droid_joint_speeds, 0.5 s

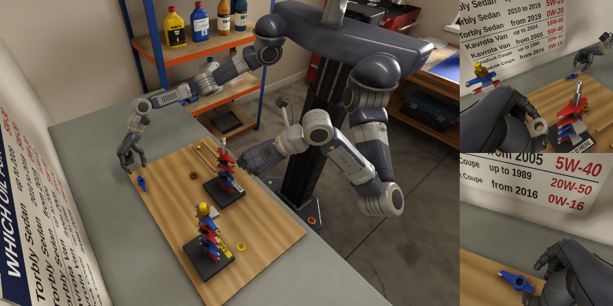R joints 36 59 -53 45 72 -53 -2, 691 -251 75, 0 47 -88, 100 0 0, 24, tips 15 19 124, 15 74 125, 6 43 74, -10 40 66, -22 40 59. L joints 52 57 -57 119 65 -86 48, 443 107 260, -8 -46 -88, -99 16 0, 11, tips 15 -29 124, 16 -66 125, 7 -45 63, -10 -42 56, -22 -41 51. Torso joints 585. Base. Camera 792 462 808, -43 -55 -72, -79 61 1

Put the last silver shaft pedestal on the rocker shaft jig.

[0.00, 0.00, 0.00, 0.00, 0.00, 0.00, 0.00, 0.74, 0.000, 0.000, 0.000, 0.000, 0.000, 0.000, 0.000, 0.000, 0.000, 0.000, 0.000, 0.000, 0.000, 0.000, 0.000, -0.67, 0.59, 0.08, -0.04, -0.35, -0.43, 1.26, 1.00, 0.000, 0.000, 0.000, 0.000, 0.000, 0.000, 0.000, 0.000, 0.000, 0.000, 0.000, 0.000, 0.000, 0.000, 0.000, 0.002, 0.000, 0.000, 0.000]
